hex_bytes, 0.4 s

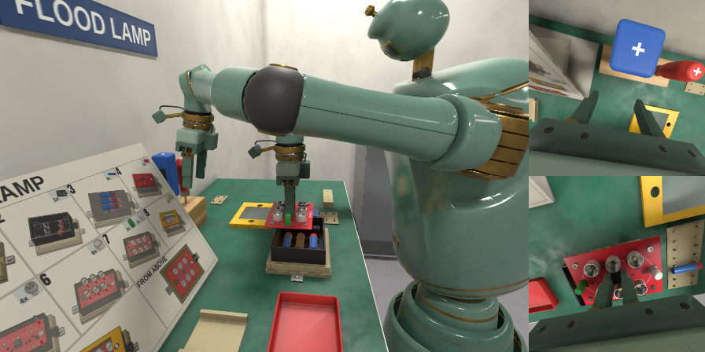R 52 263 646, 0 100 -1, 18 1 98, 15. L -171 188 670, -17 98 5, 19 -2 98, 63. Base. Camera 1137, -1 27 96, 100 3 0

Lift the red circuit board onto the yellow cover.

A9DB777F8800800800FFF6E27F08117E47D59C4CFF800800800
